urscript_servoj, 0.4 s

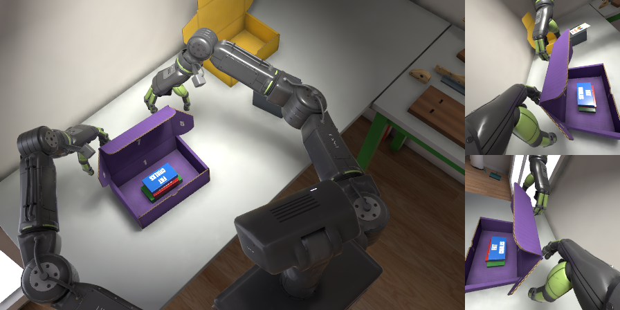R joints 87 25 -65 55 96 -79 -26, 619 -122 188, -11 6 -99, 55 84 -1, 70, tips 15 4 125, 24 89 125, 7 90 125, -10 40 66, -21 39 60. L joints 98 27 -89 57 116 -69 -26, 613 114 188, -13 -6 -99, -55 83 2, 70, tips 15 -4 125, 24 -89 126, 6 -89 126, -10 -40 66, -21 -39 59. Torso joints 281. Base. Camera -94 256 1234, 40 -34 -85, -64 -77 0
servoj([1.5271, 0.4401, -1.1265, 0.9644, 1.6842, -1.3805, -0.4513]) # right
rq_move(68) # right
set_thumb([0.015, 0.004, 0.125]) # right
set_index([0.024, 0.089, 0.125]) # right
set_middle([0.007, 0.090, 0.125]) # right
set_ring([-0.010, 0.040, 0.066]) # right
set_little([-0.021, 0.039, 0.060]) # right
servoj([1.7184, 0.4792, -1.5586, 0.9959, 2.0291, -1.2028, -0.4621]) # left
rq_move(70) # left
set_thumb([0.015, -0.004, 0.125]) # left
set_index([0.024, -0.089, 0.126]) # left
set_middle([0.006, -0.089, 0.126]) # left
set_ring([-0.010, -0.040, 0.066]) # left
set_little([-0.021, -0.039, 0.059]) # left
set_torso([0.281])
set_base([0.000, 0.000, 0.0000])

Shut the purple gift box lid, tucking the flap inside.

servoj([1.4951, 0.5462, -1.1580, 1.2070, 1.6455, -1.2483, -0.1092]) # right
rq_move(95) # right
set_thumb([0.015, 0.008, 0.125]) # right
set_index([0.024, 0.083, 0.125]) # right
set_middle([0.006, 0.085, 0.125]) # right
servoj([1.7369, 0.5697, -1.6081, 1.1984, 1.9663, -1.0451, -0.1299]) # left
rq_move(96) # left
set_thumb([0.015, -0.009, 0.125]) # left
set_index([0.024, -0.085, 0.126]) # left
set_middle([0.006, -0.083, 0.126]) # left
set_torso([0.280])
set_base([0.000, 0.000, -0.0001])
